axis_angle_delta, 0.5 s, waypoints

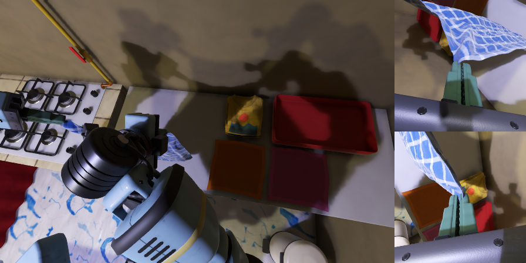R 578 -166 496, 50 0 -87, 87 0 50, 2. L 583 118 501, 18 -72 -67, -16 65 -74, 2. Base. Camera 451 -320 898, 33 16 -93, 16 -98 -11

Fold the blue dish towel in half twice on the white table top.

right position: 0.3 0.0 -0.2; rotation: -0.14 0.95 0.27 0.1; gripper: 0.3
left position: 0.3 0.0 -0.1; rotation: 0.29 0.94 -0.20 0.1; gripper: 0.3
base: 9.7 -0.1 0.0
